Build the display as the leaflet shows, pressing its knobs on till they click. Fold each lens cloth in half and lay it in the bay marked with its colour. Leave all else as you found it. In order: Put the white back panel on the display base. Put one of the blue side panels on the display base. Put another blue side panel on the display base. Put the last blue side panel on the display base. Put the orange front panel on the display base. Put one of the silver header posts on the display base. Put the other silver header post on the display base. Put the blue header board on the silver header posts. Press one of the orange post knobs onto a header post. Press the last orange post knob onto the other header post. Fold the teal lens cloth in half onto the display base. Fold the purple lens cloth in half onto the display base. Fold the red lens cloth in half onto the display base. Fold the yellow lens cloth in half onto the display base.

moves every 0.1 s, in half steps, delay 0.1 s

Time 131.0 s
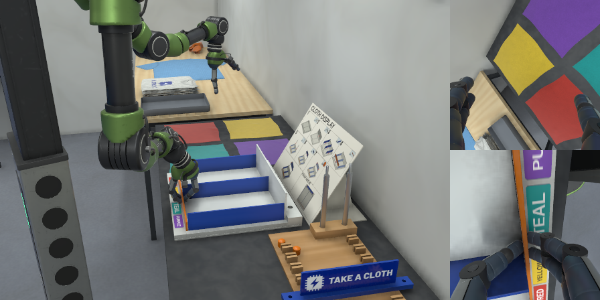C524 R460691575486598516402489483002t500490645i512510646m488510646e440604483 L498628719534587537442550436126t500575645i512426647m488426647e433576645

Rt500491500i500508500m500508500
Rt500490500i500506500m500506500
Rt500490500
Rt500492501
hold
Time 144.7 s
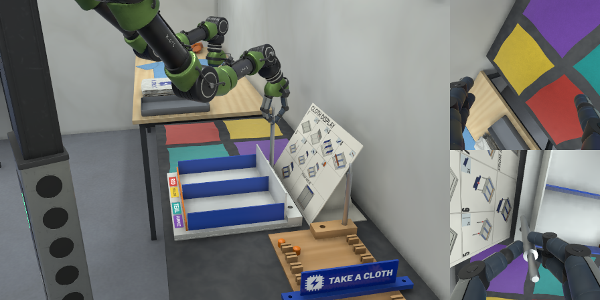C524 R540640623494600495410492457002t500491644i512512646m488510645e477583547 L498628719534587537442550436126t500575645i512426647m488426647e432577644

R482522541
R487520525
hold
hold
hold
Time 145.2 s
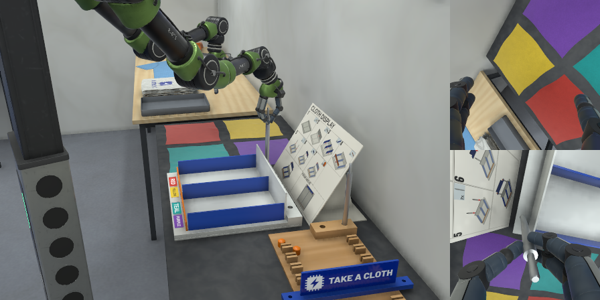C524 R537644633494600495412493453002t500491644i512512646m488510645e478577554 L498628719534587537442550436126t500575645i512426647m488426647e432577644

hold
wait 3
R498498494
hold
hold
hold
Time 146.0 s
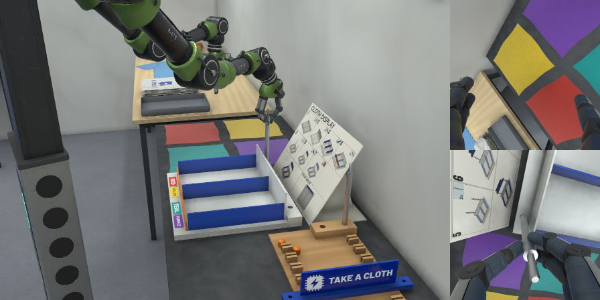C524 R537644633494600496412493453002t500491644i512512646m488510645e478578554 L498628719534587537442550436126t500575645i512426647m488426647e432577644

hold
R500500498
R500502500
R500504500t500517492
R500504498
R498506498
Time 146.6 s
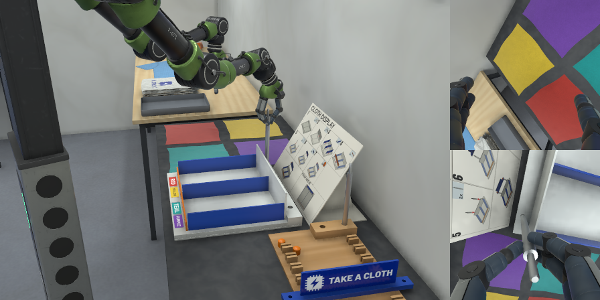C524 R537645633494600496412493453002t500491644i512512646m488510645e478577554 L498628719534587537442550436126t500575645i512426647m488426647e432577644

R498508496
R498510496
R498516496
R498524496
R498532494
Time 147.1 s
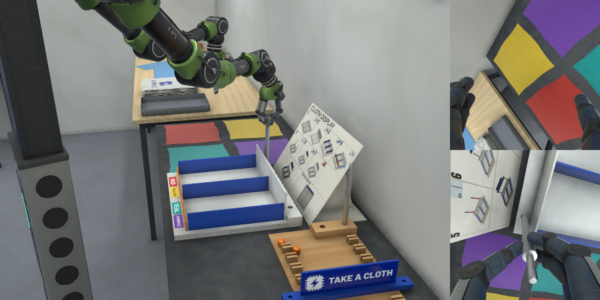C524 R538646634495600496412493453002t500491644i512511645m488509645e478576555 L498628719534587537442550436126t500575645i512426647m488426647e432577644

R496538492
R496542490t500521488i500484493
R493544488
R493542486
hold
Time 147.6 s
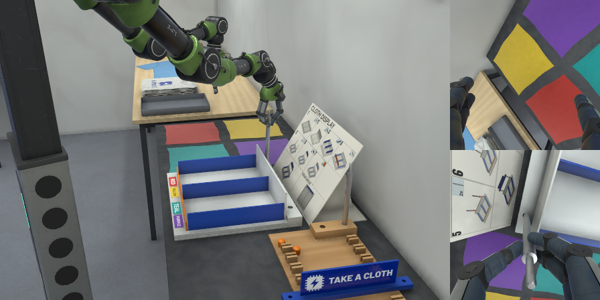C524 R538647635495600497412494453002t500492643i512512645m488509644e480574557 L498628719534587537442550436126t500575645i512426647m488426647e433576645

hold
Rt500519491m500486495
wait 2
R489534484
R489528484
R491522484
R491514486
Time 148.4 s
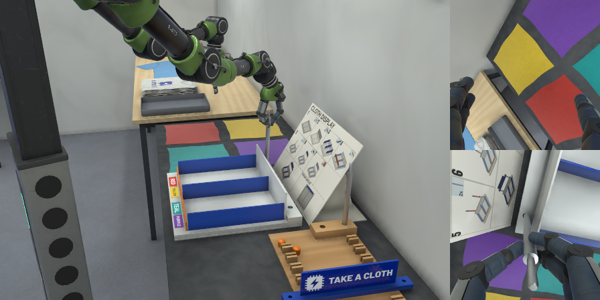C524 R538647634495600497412494453001t500492642i512513645m488509644e480574557 L498628719534587537442550436126t500575645i512426647m488426647e433576645

R493506486
R493498488
R494494490
R496492492
R496492494
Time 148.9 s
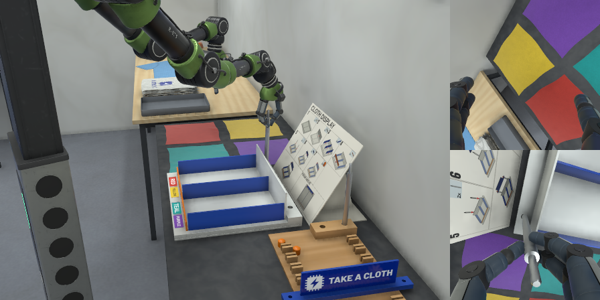C524 R538647634494600496412493453001t500493643i512513646m488509645e479576555 L499628719534587537442550436126t500575645i512426647m488426647e432577645

hold
hold
hold
hold
hold
hold
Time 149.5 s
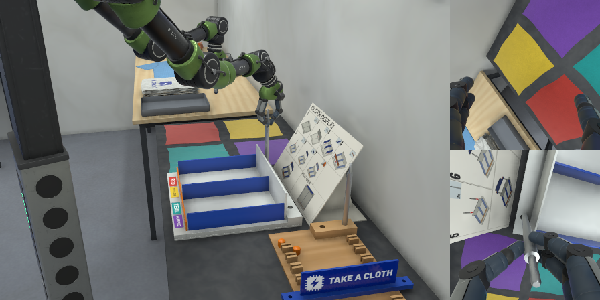C524 R537646633494600496412493453002t500492643i512513646m488509645e478577555 L498628719534587537442550436126t500575645i512426647m488426647e432577644

R500498494502500500500
R500498494504500498500
R498498494506500498500
hold
R498498494504500500500
R500498496504500500500i500481492m500484493
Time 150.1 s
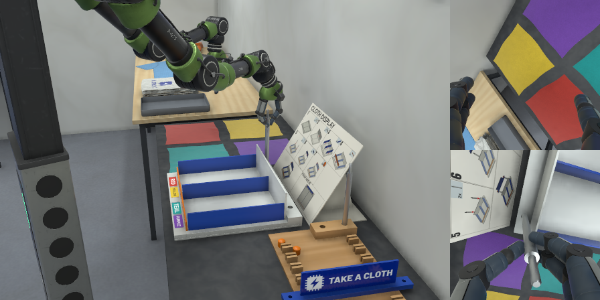C524 R537646633495600498412495453002t500492643i512513646m488509645e478578553 L498628719534587537442550436126t500575645i512426647m488426647e432577644

hold
hold
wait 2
R498498496
R498500496
R498502496
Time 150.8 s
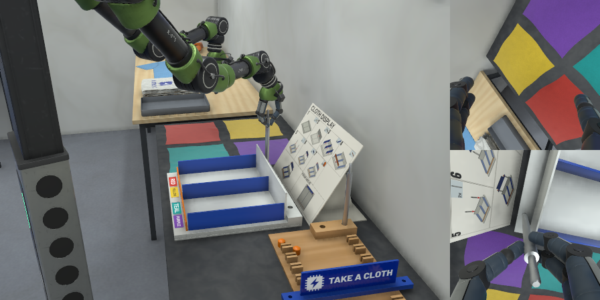C524 R537646633495600500412496453001t500492643i512513646m488509645e477579552 L498628719534587537442550436126t500575645i512426647m488426647e432577644

hold
R498502498
hold
R498502496
R500502496
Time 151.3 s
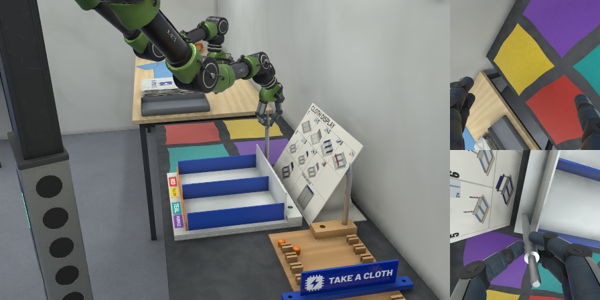C524 R537647633495600500412495453001t500492643i512513646m488509645e477579552 L498628719534587537442550436126t500575645i512426647m488426647e432577644

hold
R500500496
hold
hold
R498500496
hold
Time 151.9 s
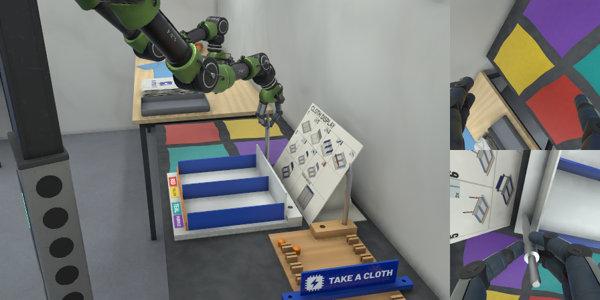C524 R537648633495600500412496453001t500492643i512513646m488509645e477579552 L498628719534587537442550436126t500575645i512426647m488426647e432577644

R498504496
R498506496
R498508496
R500508498
R500508498
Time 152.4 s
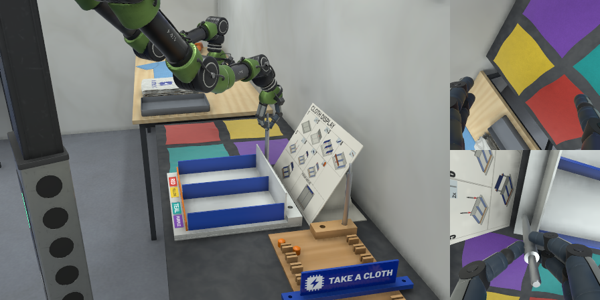C524 R537650633495600500412495453001t500492643i512513646m488509645e478579553 L498628719534587537442550436126t500575645i512426647m488426647e432577644

R500510496
R498510496
R498510496
R498510496
R498510496
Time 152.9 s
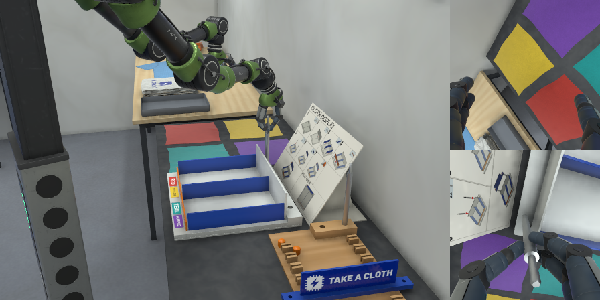C524 R537652633495600500412495453001t500492643i512513646m488509645e478578553 L498628719534587537442550436126t500575645i512426647m488426647e432577644

R500510496
R500508496
R498506496
R498504496
hold
